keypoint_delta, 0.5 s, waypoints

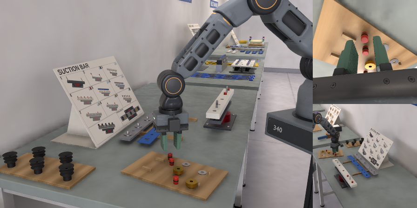R 42 357 837, 1 100 1, 97 -1 22, 29. Base. Camera 416, 0 27 96, 100 0 0

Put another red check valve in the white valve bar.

R500527500499501499499501500 B500500500
